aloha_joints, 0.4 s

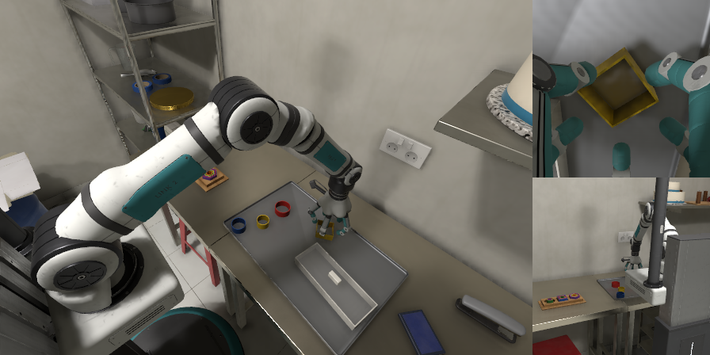R joints 11 55 80 0 45 43, 676 -122 862, 0 0 -100, 58 -81 0, 75, tips 0 -46 147, 43 -14 146, 26 37 146, -27 37 146, -43 -14 146. Torso joints 737. Base. Camera 140 -377 1595, 49 54 -69, 76 -65 3
[0.198, 0.965, 1.391, 0.003, 0.785, 0.746, 0.48, 0.000, -0.046, 0.147, 0.043, -0.014, 0.146, 0.026, 0.037, 0.146, -0.027, 0.037, 0.146, -0.043, -0.014, 0.146, 0.737, 0.000, 0.000, 0.000]

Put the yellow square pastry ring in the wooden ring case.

[0.195, 0.967, 1.394, 0.001, 0.777, 0.753, 0.48, 0.000, -0.047, 0.147, 0.043, -0.014, 0.146, 0.026, 0.037, 0.146, -0.027, 0.037, 0.146, -0.043, -0.014, 0.146, 0.737, 0.000, 0.000, 0.000]
